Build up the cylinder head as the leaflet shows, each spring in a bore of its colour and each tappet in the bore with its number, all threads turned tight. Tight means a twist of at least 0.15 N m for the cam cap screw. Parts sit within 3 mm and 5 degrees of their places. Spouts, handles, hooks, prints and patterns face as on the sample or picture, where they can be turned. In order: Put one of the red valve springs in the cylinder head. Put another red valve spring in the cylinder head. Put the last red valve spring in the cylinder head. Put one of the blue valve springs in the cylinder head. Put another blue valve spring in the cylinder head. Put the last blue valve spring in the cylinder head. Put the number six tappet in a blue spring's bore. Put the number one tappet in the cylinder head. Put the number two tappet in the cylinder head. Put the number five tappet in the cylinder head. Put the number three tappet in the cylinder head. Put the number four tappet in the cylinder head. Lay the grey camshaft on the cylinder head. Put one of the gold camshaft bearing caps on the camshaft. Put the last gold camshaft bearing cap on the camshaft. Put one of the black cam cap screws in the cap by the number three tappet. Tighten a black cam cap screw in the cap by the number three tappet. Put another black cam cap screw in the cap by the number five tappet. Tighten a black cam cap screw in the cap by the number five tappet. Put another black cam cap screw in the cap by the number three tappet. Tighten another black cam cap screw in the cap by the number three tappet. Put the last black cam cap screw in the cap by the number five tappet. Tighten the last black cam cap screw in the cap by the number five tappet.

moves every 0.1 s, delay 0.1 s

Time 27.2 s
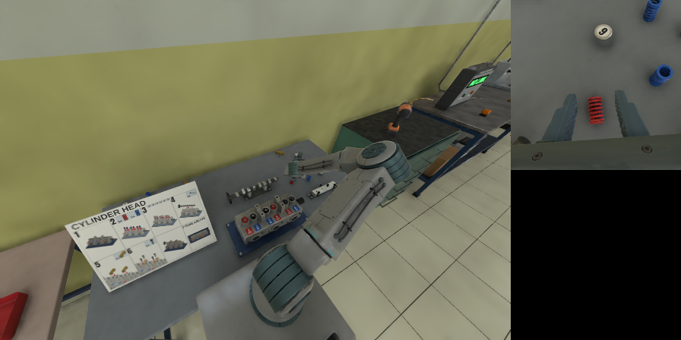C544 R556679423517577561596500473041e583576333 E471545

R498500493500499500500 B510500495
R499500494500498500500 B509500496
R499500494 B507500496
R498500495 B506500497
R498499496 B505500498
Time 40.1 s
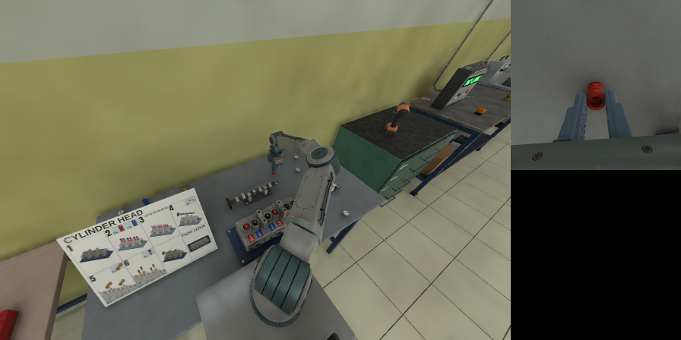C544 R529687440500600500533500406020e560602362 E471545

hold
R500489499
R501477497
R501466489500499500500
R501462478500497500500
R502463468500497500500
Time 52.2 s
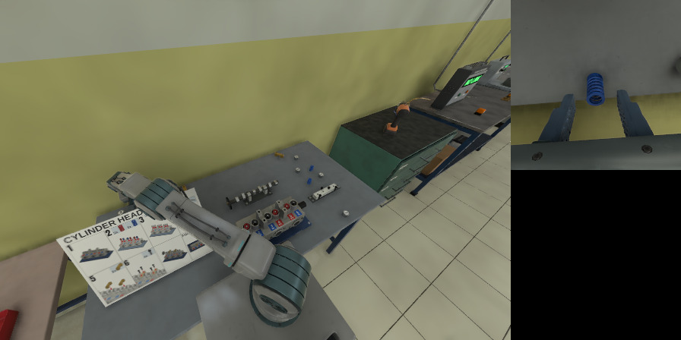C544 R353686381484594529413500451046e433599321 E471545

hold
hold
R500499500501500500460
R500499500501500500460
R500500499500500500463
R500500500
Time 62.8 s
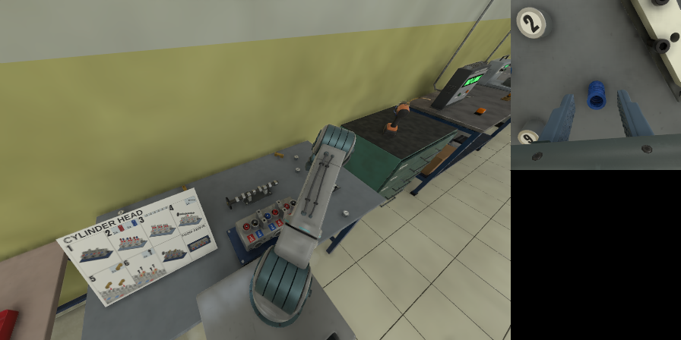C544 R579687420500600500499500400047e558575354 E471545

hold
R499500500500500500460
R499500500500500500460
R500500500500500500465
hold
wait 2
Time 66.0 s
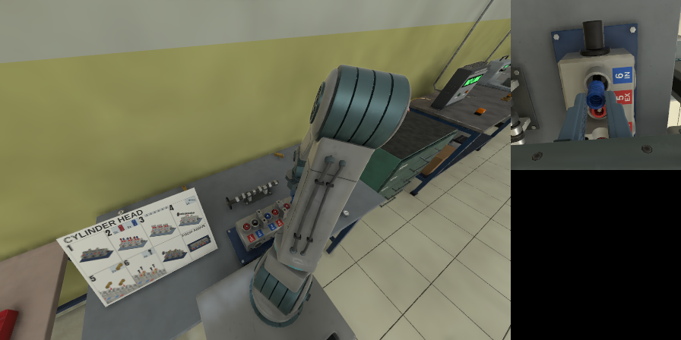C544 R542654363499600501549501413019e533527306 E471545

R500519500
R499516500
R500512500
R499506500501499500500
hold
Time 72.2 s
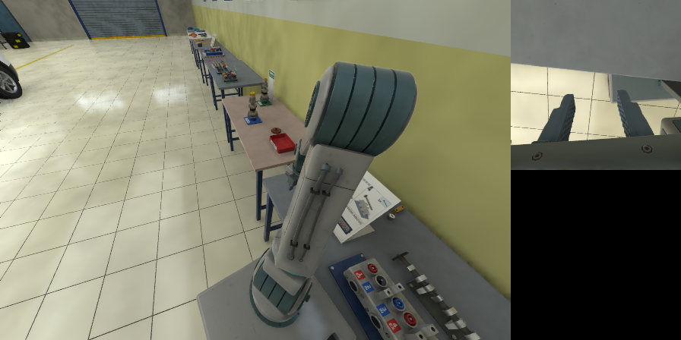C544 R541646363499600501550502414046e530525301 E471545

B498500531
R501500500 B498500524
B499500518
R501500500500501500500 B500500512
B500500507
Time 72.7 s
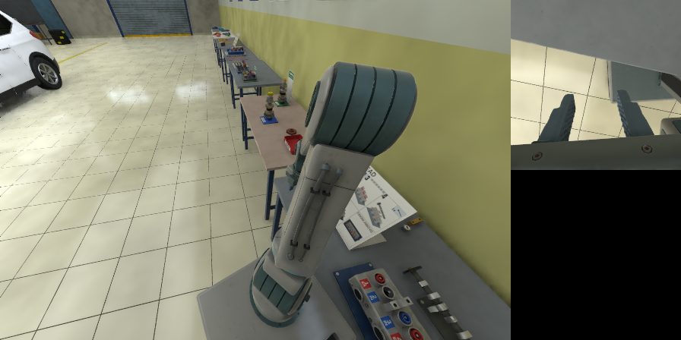C544 R542646363499600501550502414046e530525301 E471545

B498500499
B491500488
B482500474
B472501461
R502499499 B464502450
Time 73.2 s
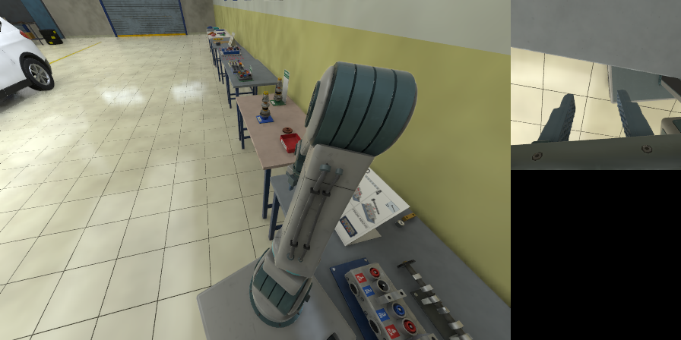C544 R542646362499600501550502413046e530525300 E471545

B457502441
R501500499 B451503435
B447503429
B445504425
B445504424
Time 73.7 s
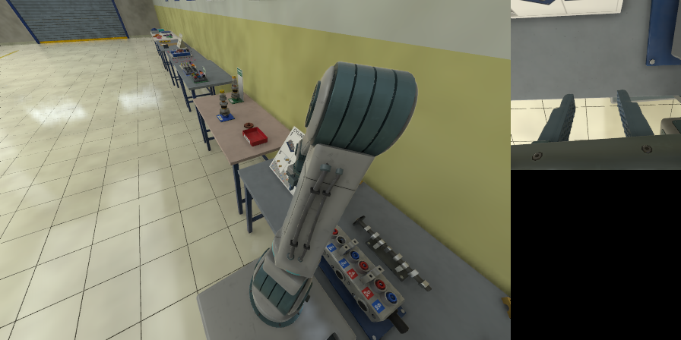C544 R542646362499600501550502413046e530525301 E471545

B446504425
B449504430
B453503436
B459502445
B466502455
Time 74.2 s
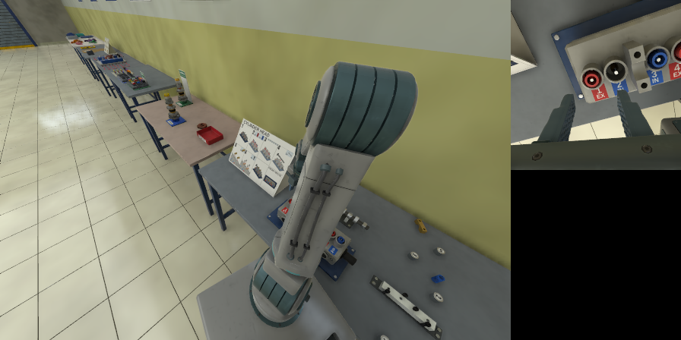C544 R542646362499600502550502413046e528525303 E471545

B474501465
R499500501 B483501478
B493501491
R498500501
hold
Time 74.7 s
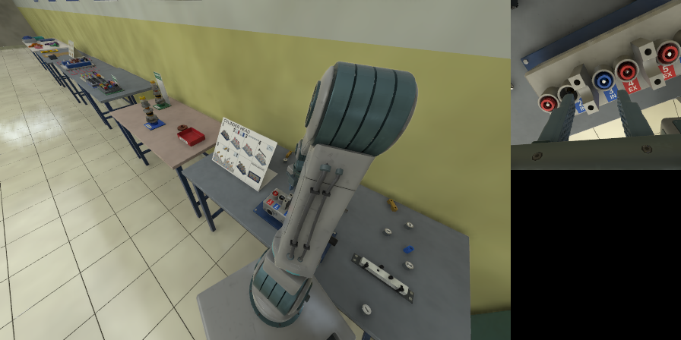C544 R542646363499600502550502413046e530525301 E471545

hold
hold
hold
hold
hold
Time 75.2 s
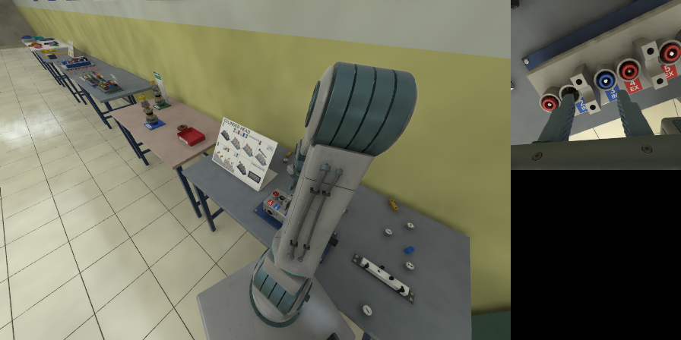C544 R542646362499600501550502413046e530525300 E471545

hold
hold
R510503497500502500500 B500500500
R523506492500505500500
R536509488500508500500
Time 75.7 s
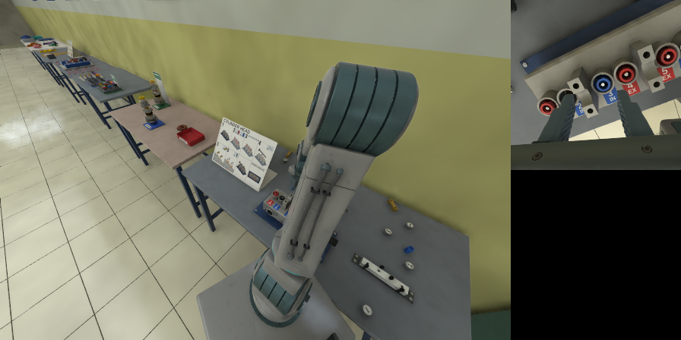C544 R546647361499600501547502412046e532525301 E471545

R543512486500510500500
R548513485500511500500
R549513484500511500500
R548513483500511499500
R548513484499510499500
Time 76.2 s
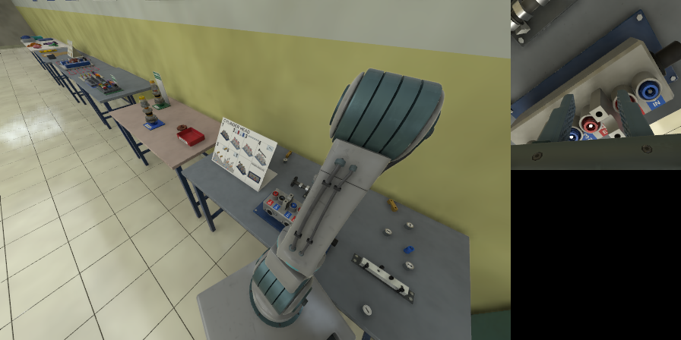C544 R569653354499600502531502405046e540527302 E471545

R548513484499510500500
R549513484500511500500
R548513483500511499500
R547513484500511499500
R548513485500511499500
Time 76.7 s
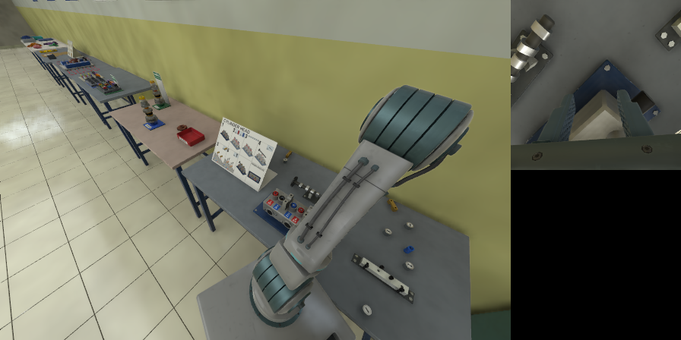C544 R595660345499600501511501401046e554533304 E471545

R549513484500511500500
R548513483500510500500
R548513484500510499500
R548513484499511499500
R548513484499511500500
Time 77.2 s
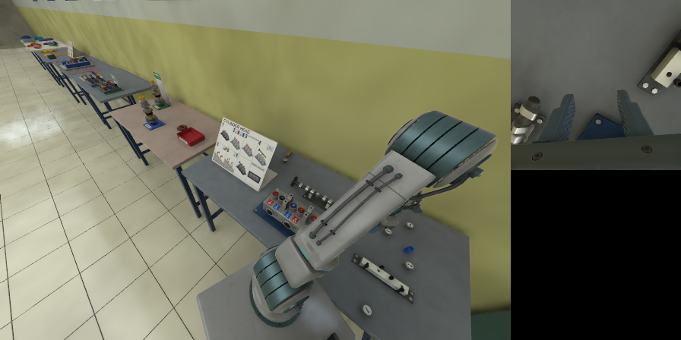C544 R621667337500600501491501400046e570542304 E471545

R548513484500511500500
R548513484500511499500
R548513484500510499500
R548513484500510499500
R548513484500511500500
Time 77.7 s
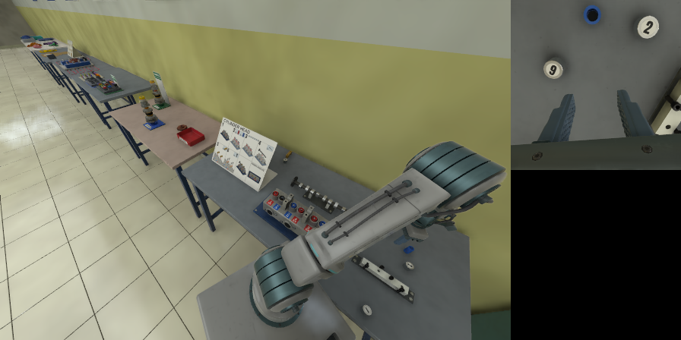C544 R647675328500600500471500404046e585555303 E471545

R545512485500511500500
R537510488500508499500
R526507491500505499500
R513503496500503499500
hold
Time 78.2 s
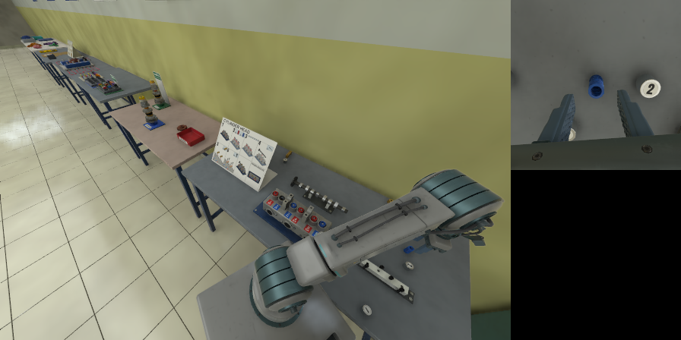C544 R666680322500600500457500410046e597570301 E471545

hold
R500500500500500500500
hold
hold
R497507501
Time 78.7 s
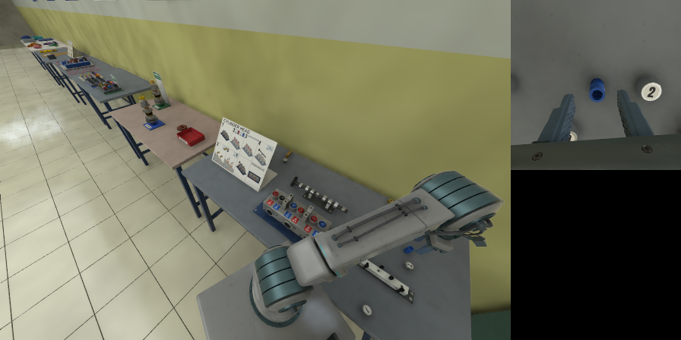C544 R667680322500600500457500410046e597571301 E471545

R496515501
R497518501
R498516501
R498509500
R499503500
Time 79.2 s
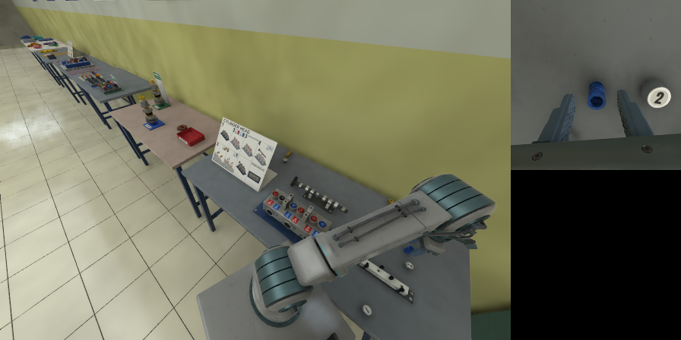C544 R666687322500600500457500410046e599574302 E471545

hold
hold
R500500500500500500460
R500500500500500500460
R500500500500500500465
hold
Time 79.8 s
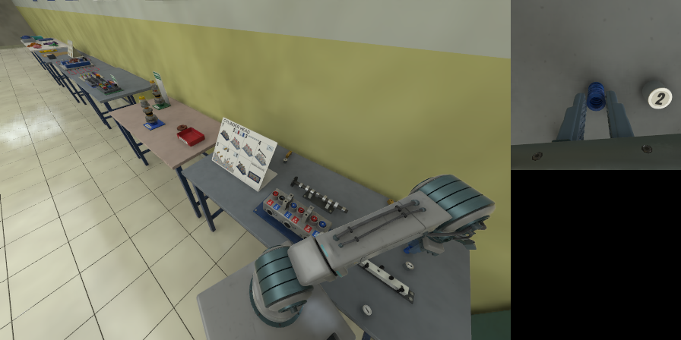C544 R666687322500600500457500410020e599575302 E471545

hold
hold
R498488500
R494476502
R481468507500502500500
R467468512500503500500
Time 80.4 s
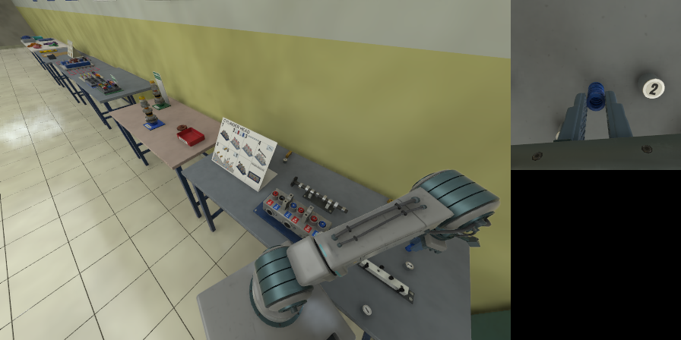C544 R664681323500600500456500410020e597571301 E471545

R457472515500502500500
R453477516500502501500
R452480517500503501500
R452482518
R451484517500502500500
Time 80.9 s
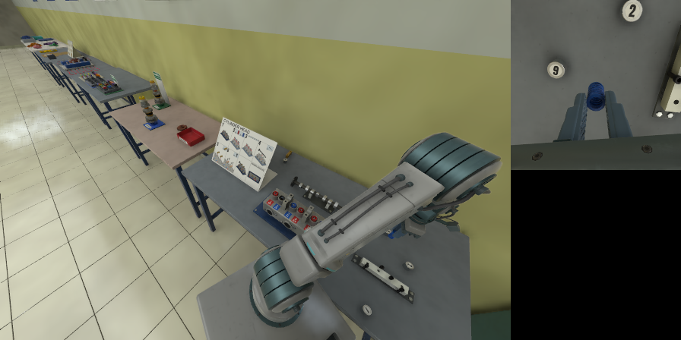C544 R640668331500600501452501412020e581552304 E471545

R451484517500502501500
R452484517500502501500
R452484517500503500500
R451485517500503500500
R451485517499502501500
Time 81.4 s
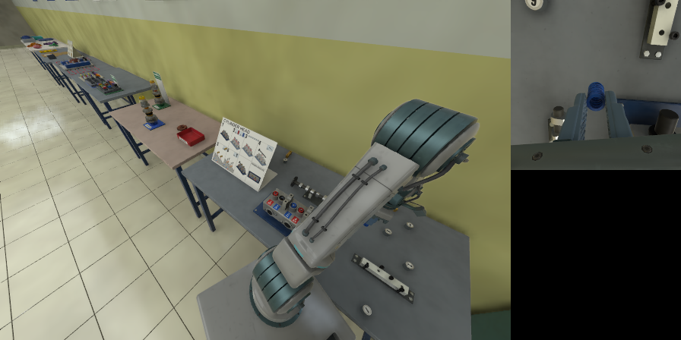C544 R614659340501600501448501415020e563538307 E471545

R451485517499502501500
R451484518500502501500
R451484518500502500500
R451484517500502500500
R451485517500502501500
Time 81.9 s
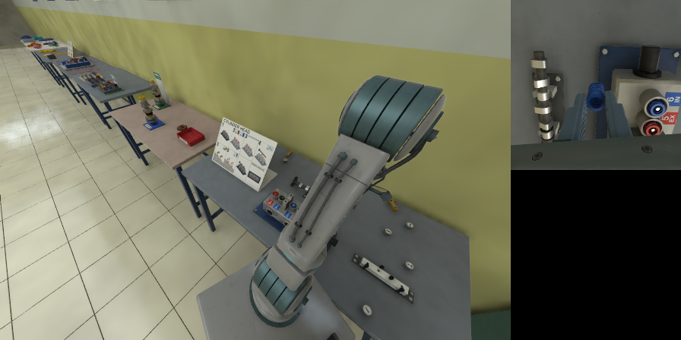C544 R587651350501600500445500417020e545530306 E471545

R452485517500502501500
R452484518500503500500
R451484517
R451485517500502501500
R451488517500502501500
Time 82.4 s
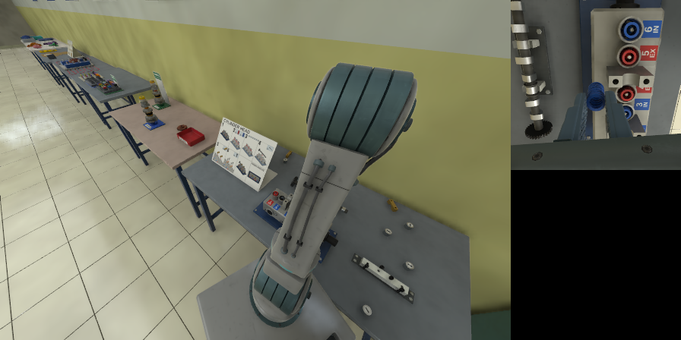C544 R561642359501600500441500419020e531525301 E471545

R450492518500503500500
R450498518500503500500
R454512517500503501500
R462524514500503501500
R477528509500503501500
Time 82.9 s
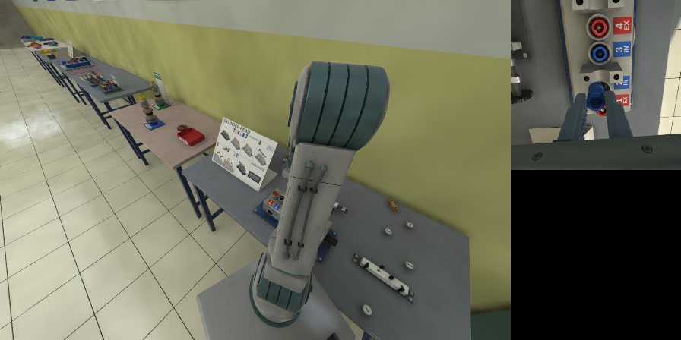C544 R535643368500600500437500422020e524524302 E471545

R490525504501502500500
R498515501
hold
hold
hold
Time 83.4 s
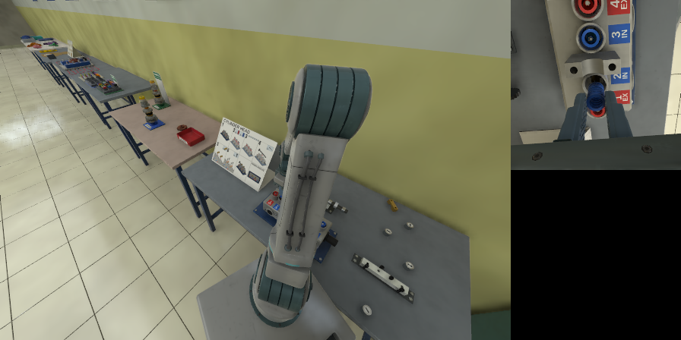C544 R531652369500600501435500424020e525527311 E471545

hold
R500508500
R501515500
R501519500
R500519500
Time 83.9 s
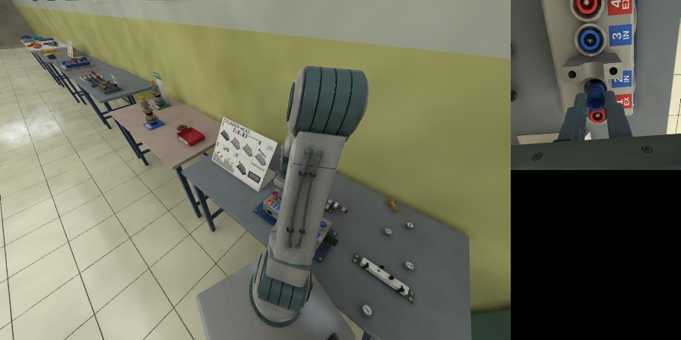C544 R531657369500600500435500424020e526529315 E471545

R500516500
R500511500
R500506500
hold
hold
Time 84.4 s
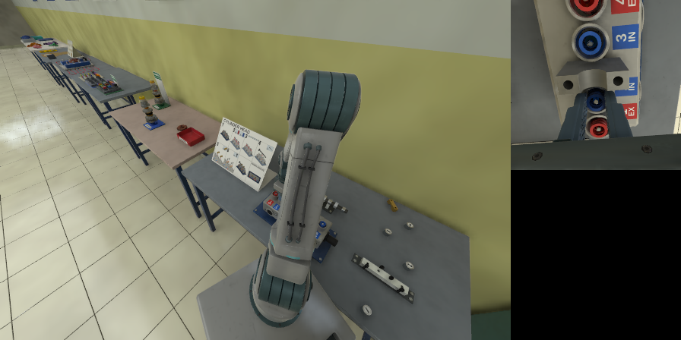C544 R531662369500600500435500424020e527531319 E471545

hold
R500500500500500500526
hold
hold
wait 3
R500488500500500500504
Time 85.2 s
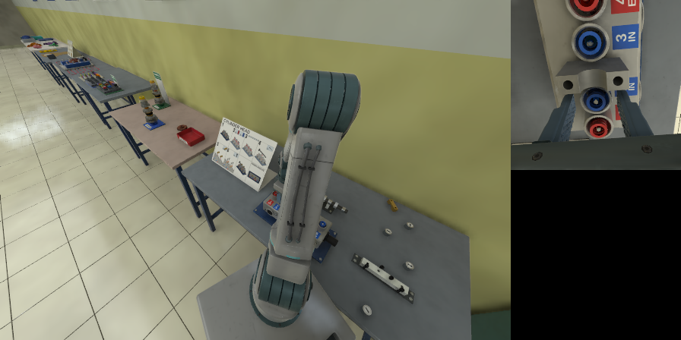C544 R531662369500600501435500424046e527531319 E471545

R501476499
R508464497
R518460496
R533469493
R544484490
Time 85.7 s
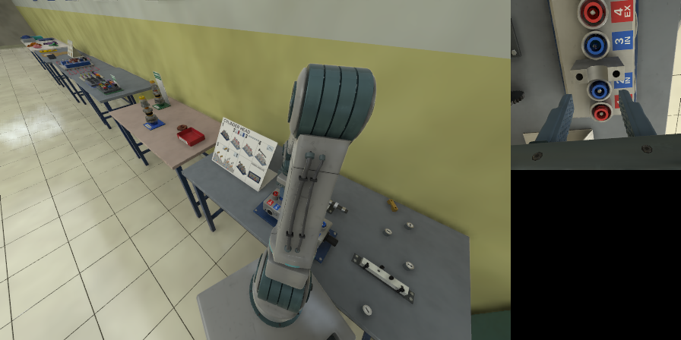C544 R535649368500600501435501424050e525526308 E471545

R549498489
R550507489
R549513488
R548516488
R548518489
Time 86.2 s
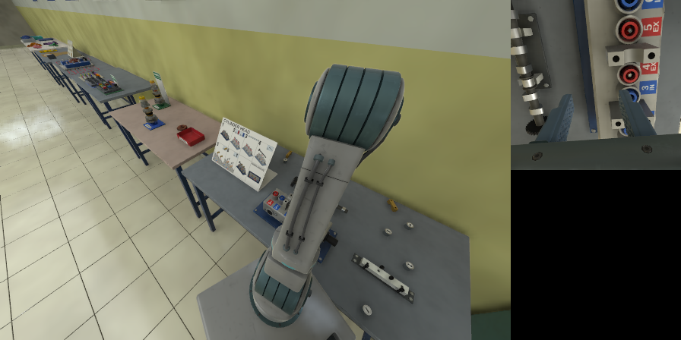C544 R560647363500600500435500424050e532526306 E471545

R548518489
R548518489
R548517489
R547517489
R547518489
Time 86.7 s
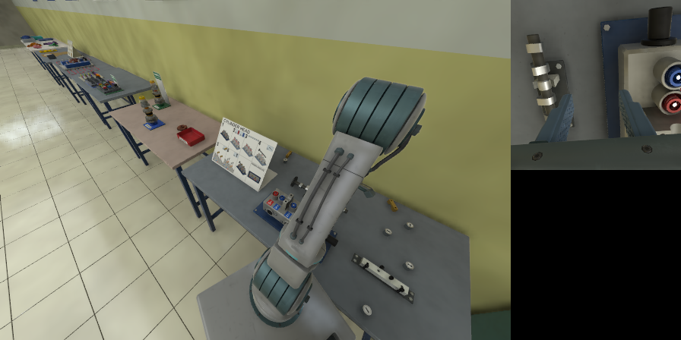C544 R586657357500600500435500424050e547533312 E471545

R547518489
R548518489
R548517489
R547517488
R547518488
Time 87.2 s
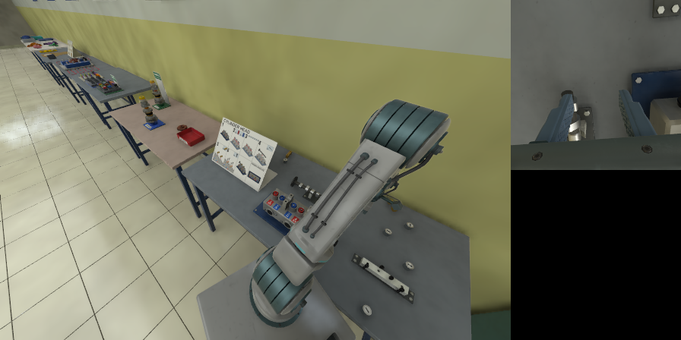C544 R612667351500600500435500424050e565543315 E471545

R548518489
R548518489
R547518489
R547517489
R545516490
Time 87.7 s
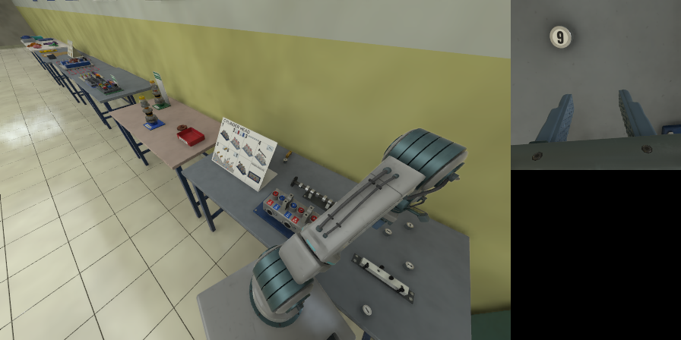C544 R637677345500600500435500424050e582557314 E471545

R536514491
R525510494
R513504497
R504501499
hold
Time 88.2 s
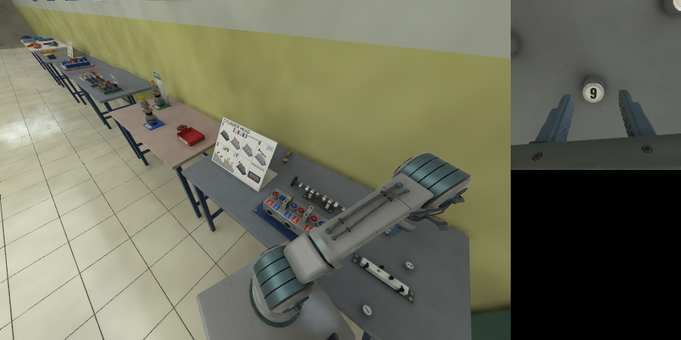C544 R654683341500600500435500424050e592569312 E471545

hold
R499508503
R498517504499500500500
R499520503
R500517502
